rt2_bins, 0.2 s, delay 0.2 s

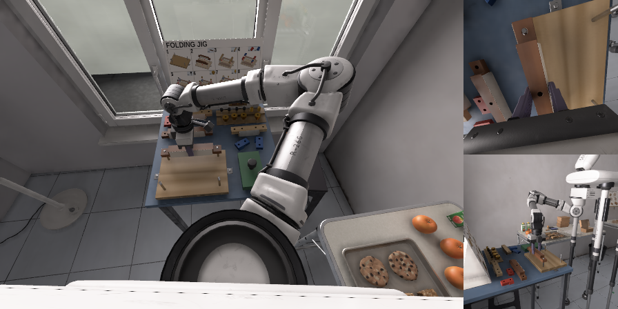R 644 164 80, 0 0 -100, -99 -11 0, 32. Base. Head 1 55. Camera 242 2 619, 58 1 -82, 2 -100 0

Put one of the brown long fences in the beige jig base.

0 128 128 125 128 128 128 212 128 128 128 128 128
